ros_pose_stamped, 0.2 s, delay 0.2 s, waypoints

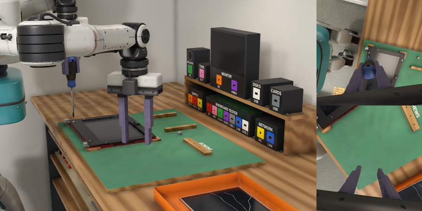R 395 -332 99, 0 0 -100, 82 -57 0, 50. L 291 110 205, 1 0 -100, 89 45 0, 31. Base. Camera 112 -1463 489, 28 93 -25, 96 -29 -2
right_pose: {position: {x: 0.3947, y: -0.3316, z: 0.0987}, orientation: {x: 0.885, y: 0.465, z: 0.001, w: 0.002}}
right_gripper: {position: 0.0498}
left_pose: {position: {x: 0.2911, y: 0.1104, z: 0.2046}, orientation: {x: 0.526, y: 0.851, z: 0.001, w: 0.003}}
left_gripper: {position: 0.0310}
base: {forward: 0.0000, left: 0.0000, turn_left: 0.000}

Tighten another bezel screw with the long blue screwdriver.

right_pose: {position: {x: 0.3946, y: -0.3320, z: 0.0983}, orientation: {x: 0.883, y: 0.470, z: 0.002, w: 0.002}}
left_pose: {position: {x: 0.2930, y: 0.0890, z: 0.2071}, orientation: {x: 0.320, y: 0.947, z: 0.002, w: 0.002}}
left_gripper: {position: 0.0004}
base: {forward: 0.0003, left: 0.0000, turn_left: -0.001}
